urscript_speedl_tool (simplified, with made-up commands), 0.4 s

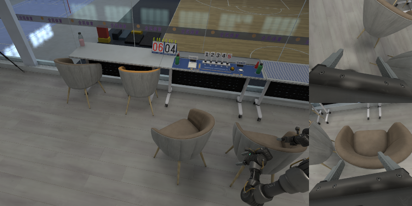R 1061 1303 1003, 0 77 64, 100 0 0, 100. L 639 1303 818, -42 83 36, 65 0 76, 100. Base. Camera 2269, 0 67 74, 100 0 0

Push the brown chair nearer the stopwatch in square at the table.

right: speedl(in_tool([0.001, -0.001, -0.001, -0.02, 0.00, 0.02]), a=5)
right: rq_move(22)
left: speedl(in_tool([0.000, 0.000, 0.000, 0.00, 0.00, 0.00]), a=5)
left: rq_move(23)
set_base([0.209, -0.026, -0.631])
